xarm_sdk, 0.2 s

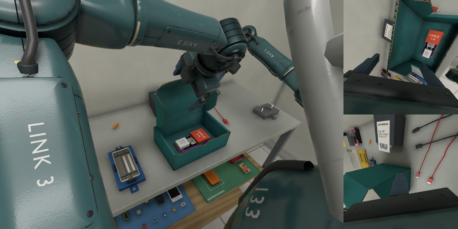R 592 -219 171, -4 57 -82, 30 -78 -55, 0. L 476 -29 242, 58 8 -81, -81 -9 -58, 110. Base. Camera 79 184 499, 72 -31 -62, -37 -93 4
right.set_servo_cartesian([591.5, -218.7, 170.7, -146.0, -8.0, 15.9])
right.set_gripper_position(0)
left.set_servo_cartesian([476.3, -28.6, 241.6, -144.4, 0.5, -83.1])
left.set_gripper_position(850)
base.move(0.0, 0.0, 0.0)

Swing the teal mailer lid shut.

right.set_servo_cartesian([596.8, -217.3, 171.0, -148.0, -1.4, 9.1])
left.set_servo_cartesian([481.7, -65.6, 241.5, -144.3, 0.1, -83.4])
base.move(0.0, -0.1, 0.0)
